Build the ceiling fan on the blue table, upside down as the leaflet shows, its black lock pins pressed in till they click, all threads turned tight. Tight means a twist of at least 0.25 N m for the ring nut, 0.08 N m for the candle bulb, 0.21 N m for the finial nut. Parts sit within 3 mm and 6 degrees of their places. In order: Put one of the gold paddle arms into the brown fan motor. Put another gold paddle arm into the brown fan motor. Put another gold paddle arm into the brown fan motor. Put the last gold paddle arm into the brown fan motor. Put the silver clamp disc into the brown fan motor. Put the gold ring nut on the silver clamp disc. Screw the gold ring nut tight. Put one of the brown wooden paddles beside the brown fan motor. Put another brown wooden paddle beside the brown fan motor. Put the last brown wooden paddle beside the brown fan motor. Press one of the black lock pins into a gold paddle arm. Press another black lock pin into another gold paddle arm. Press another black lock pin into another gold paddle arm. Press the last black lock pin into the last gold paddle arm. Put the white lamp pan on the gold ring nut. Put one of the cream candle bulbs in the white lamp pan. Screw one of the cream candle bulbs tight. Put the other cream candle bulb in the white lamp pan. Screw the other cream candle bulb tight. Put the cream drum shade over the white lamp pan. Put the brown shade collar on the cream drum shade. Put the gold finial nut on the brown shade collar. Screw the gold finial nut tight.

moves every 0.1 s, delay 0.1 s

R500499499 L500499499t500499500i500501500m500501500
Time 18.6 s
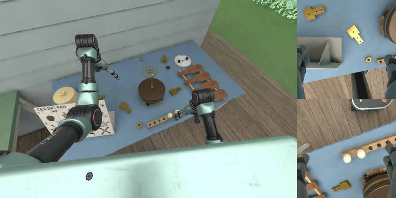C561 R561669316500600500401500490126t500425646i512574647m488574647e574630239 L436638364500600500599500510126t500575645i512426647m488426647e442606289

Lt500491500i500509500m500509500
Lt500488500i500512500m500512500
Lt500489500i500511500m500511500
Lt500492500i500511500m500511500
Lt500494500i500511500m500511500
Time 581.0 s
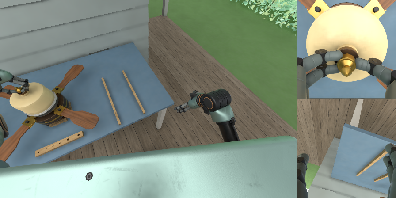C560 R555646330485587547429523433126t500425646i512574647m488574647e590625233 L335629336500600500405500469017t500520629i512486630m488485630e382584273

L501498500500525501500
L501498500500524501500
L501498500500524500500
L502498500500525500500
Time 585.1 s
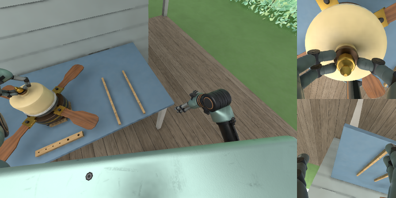C561 R555646330485587547429523433126t500425646i512574647m488574647e590625233 L335629336500600500561500579031t500525629i512476630m488477630e382584272

L501499498500447500500
L501499499500446500500
L501498499500450500500
L502498499500469500500
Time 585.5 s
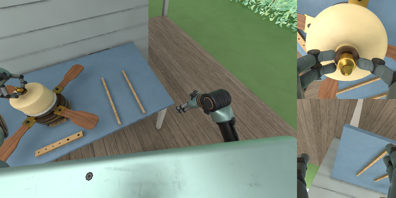C561 R555646330485587547429523433126t500425646i512574647m488574647e590625233 L335629336500600500486500599031t500525629i512476630m488477630e382584272

L501498499500489500500
hold
L501499499
Lt500496500i500504500m500504500
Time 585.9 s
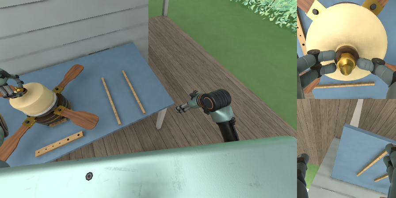C561 R555646330485587547429523433126t500425646i512574647m488574647e590625233 L335629336500600500468500595031t500525629i512476630m488477630e382583272

Lt500495500i500505500m500505500
L502499498500501500500i500505500m500505500
L501499498500502500500t500497500i500505500m500505500
Lt500502500i500505500m500505500
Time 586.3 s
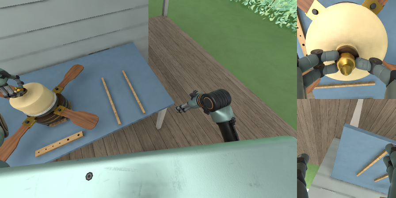C561 R555646330485587547429523433126t500425646i512574647m488574647e590625233 L335629336500600500470500595022t500521630i512482630m488482630e382584272

L501499498500501500500i500502500m500505500
L501499499500503501500t500494496i500505497m500505497
L501499499500511501500t500485492i500510494m500509494
L501499500500520500500t500482490i500512493m500511493
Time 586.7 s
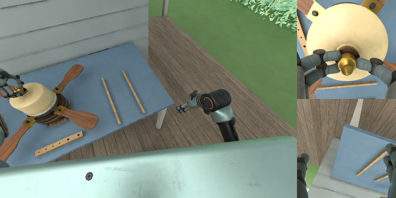C561 R555646330485587547429523433126t500425646i512574647m488574647e590625233 L335629336499600500478500597019t500520628i512484630m488485630e382584272

L501498499500524500500t500487494i500509496m500508496
L501497498500525500500t500487493i500511495m500511495
L501498498500525500500t500486493
L501498499500524500500t500485492i500512494m500512494
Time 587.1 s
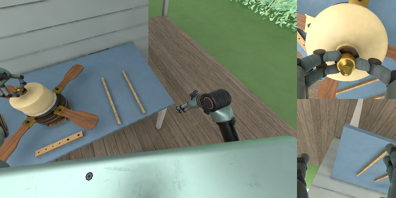C561 R555646330485587547429523433126t500425646i512574647m488574647e590625233 L335629335500600500514500599018t500519629i512484630m488485630e382584272

L501498499501525500500i500513494m500513494
L501498499501525500500
L501498498500525500500t500484491m500513493
L501498499500525500500m500514493
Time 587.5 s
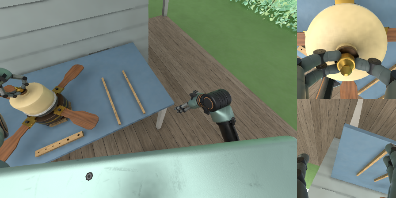C561 R555646330485587547429523433126t500425646i512574647m488574647e590625233 L335629336500600500550500587017t500519629i512484630m488485630e382584272

L501498499500525500500i500514493
L501498499500525500500t500483490m500514492
L501498499500525500500t500482489i500515492m500515491
L501498499500525500500
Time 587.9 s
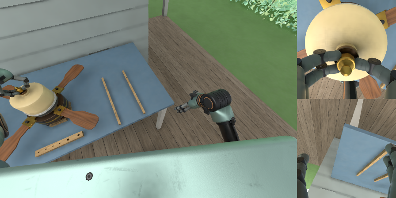C561 R555646330485587547429523433126t500425646i512574647m488574647e590625233 L335629336500600500578500562017t500519629i512484630m488485630e382584272

L501498499500525500500
L501498499500525500500
L501498499500525500500
L501498499501524500500
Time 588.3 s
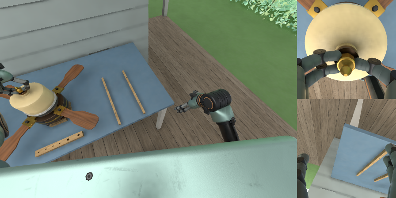C561 R555646330485587547429523433126t500425646i512574647m488574647e590625233 L335629336500600500596500529017t500519629i512484630m488485630e382584272

L501498499501524500500
L501498499500525500500
L501498499500525500500
L501498499500525500500
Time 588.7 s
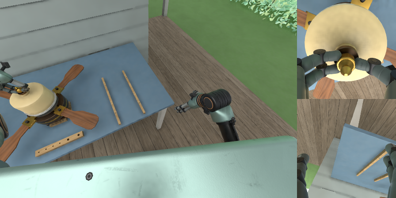C561 R555646330485587547429523433126t500425646i512574647m488574647e590625233 L335629336500600500600500492017t500519629i512484630m488485630e382584272

L501498499500526500500
L501498499500525500500
L501498499500525500500
L501498499500525500500
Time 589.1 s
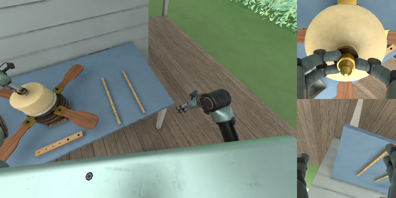C561 R555646330485587547429523433126t500425646i512574647m488574647e590625233 L335629336500600500589500455017t500519629i512484630m488485630e382584272

L501498499500524500500
L501498499500525500500
L501498499500525500500
L501498500500525501500
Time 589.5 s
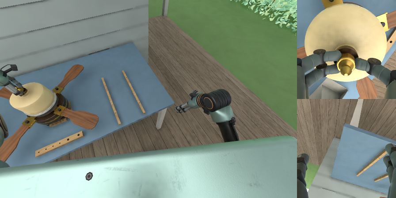C561 R555646330485587547429523433126t500425646i512574647m488574647e590625233 L335629336500600500567500425017t500519629i512484630m488485630e382584272

L502498500500525501500
L502498499500525500500
L501498499500524500500
L502498499500524500500
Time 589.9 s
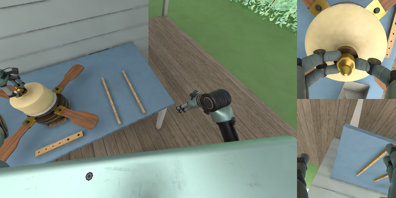C561 R556646330485587547429523433126t500425646i512574647m488574647e590625233 L335629336500600500534500406017t500519629i512484630m488485630e382584272

L502498499500525500500
L502498499500525500500
L502498500500524500500
L502498499500524500500
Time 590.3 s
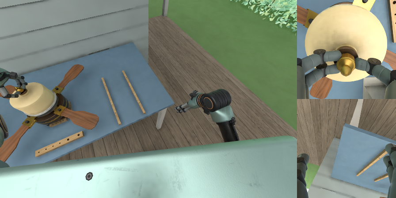C561 R556646330485587547429523433126t500425646i512574647m488574647e590625233 L335629336500600500498500400017t500519629i512484630m488485630e382584272

L502498499500525500500
L502498499500526501500
L502498499500525501500
L502498499500525500500
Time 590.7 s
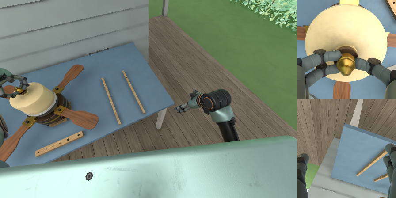C561 R556646330485587547429523433126t500425646i512574647m488574647e590625233 L335629335500600500461500408017t500519629i512484630m488485630e382584272

L502498499500525500500
L502498499500525500500
L502498499500525500500
L502498499500525500500
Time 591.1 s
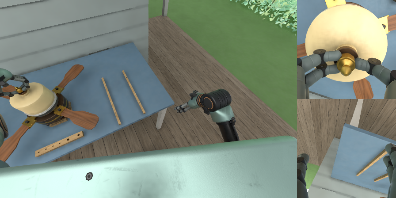C561 R556646330485587547429523433126t500425646i512574647m488574647e590625233 L335629336500600500430500429017t500519629i512484630m488485630e382584272

L502498499500525501500
L502498499500525501500
L502498499500526500500
L502498499500526500500
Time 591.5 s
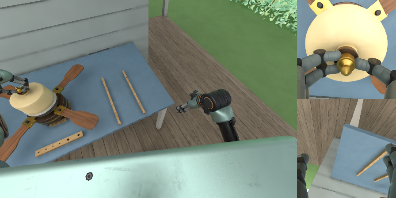C561 R556646330485587547429523433126t500425646i512574647m488574647e590625233 L335629336500600500408500460017t500519629i512484630m488485630e382584272

L502498499500525500500
L502498499500525500500
L502498499500524500500
L502497499500523500500
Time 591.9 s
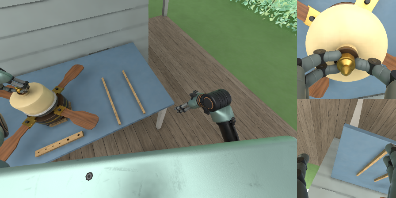C561 R556646330485587547429523433126t500425646i512574647m488574647e590625233 L335629336500600500400500496017t500519629i512484630m488485630e382583272

L502497499500515501500
hold
hold
L502498498500510500500
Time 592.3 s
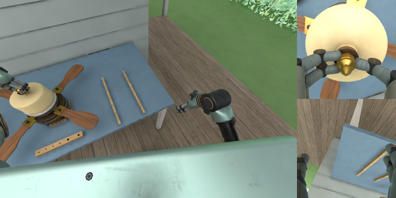C561 R556646330485587547429523433126t500425646i512574647m488574647e590625233 L335629336500600500400500510017t500519629i512484630m488485630e382584272

L502498498500521500500
L502498499500524500500
L502498499500525500500
L502498498500525500500
